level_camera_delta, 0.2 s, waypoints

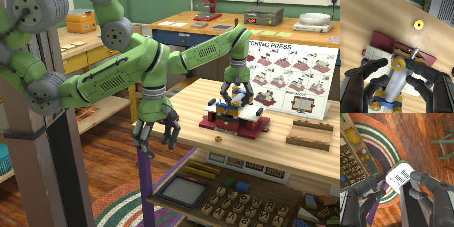R -55 518 873, 0 100 0, -81 0 -59, 48, tips 18 -32 146, 18 32 147, -18 32 146, -18 -32 147. L 228 582 1301, 2 99 12, -99 0 16, 36, tips 18 26 146, 18 -26 147, -18 -25 147, -18 25 146. Base. Camera 715, -2 43 90, 100 4 0

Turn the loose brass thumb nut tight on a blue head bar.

R500500500500500500501t500499500i500500500m500500500r500500500 L501500500500504500487t500492500i500508500m500509500r500492500
